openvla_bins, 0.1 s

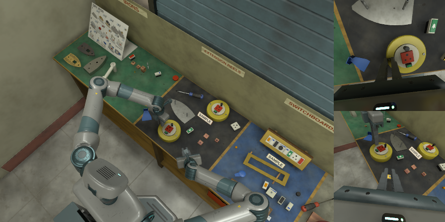R 106 230 1606, -8 -27 96, 98 -17 4, 12. L -37 81 1785, 6 48 87, 73 58 -37, 12. Camera 1657, -6 -48 -88

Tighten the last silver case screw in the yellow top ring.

128 128 128 128 128 128 25 128 128 128 128 128 127 1
